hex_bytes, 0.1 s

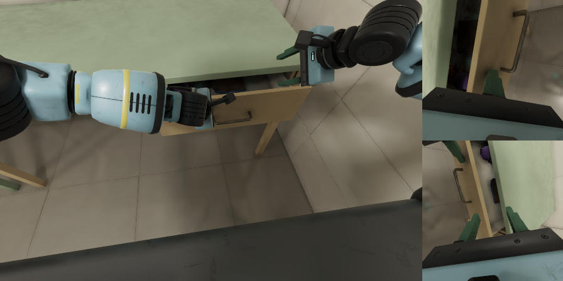R 194 295 408, -37 73 58, -12 -65 75, 58. L -3 445 403, 21 73 65, 11 65 -76, 0. Base. Head -8 58. Camera 1180, 0 85 53, 100 0 0

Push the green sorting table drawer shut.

8008008008008008007807ED7C8834820800804FFF800800800800800
